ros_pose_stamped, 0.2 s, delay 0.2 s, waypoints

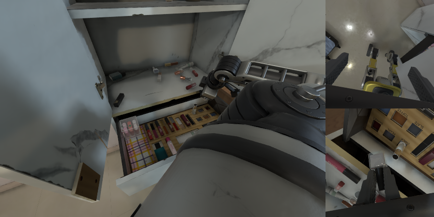R 223 -526 980, 33 -42 -84, -19 84 -50, 15. L 385 165 1271, 0 -2 -100, 9 -100 2, 110. Base. Head -50 45. Camera 92 -62 1314, 45 -54 -71, -77 -64 0
right_pose: {position: {x: 0.2229, y: -0.5257, z: 0.9797}, orientation: {x: -0.139, y: 0.950, z: -0.244, w: 0.140}}
right_gripper: {position: 0.0149}
left_pose: {position: {x: 0.3849, y: 0.1650, z: 1.2707}, orientation: {x: 0.999, y: 0.043, z: -0.001, w: 0.010}}
left_gripper: {position: 0.1100}
base: {forward: 0.0000, left: 0.0000, turn_left: 0.000}
head: {pan: -0.874, tilt: 0.785}

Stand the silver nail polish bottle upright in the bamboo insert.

right_pose: {position: {x: 0.2161, y: -0.5378, z: 0.9359}, orientation: {x: 0.037, y: 0.942, z: -0.251, w: 0.219}}
right_gripper: {position: 0.0089}
left_pose: {position: {x: 0.3853, y: 0.1654, z: 1.2704}, orientation: {x: 0.999, y: 0.041, z: 0.001, w: 0.005}}
base: {forward: -0.0002, left: -0.0001, turn_left: 0.000}
head: {pan: -0.872, tilt: 0.785}
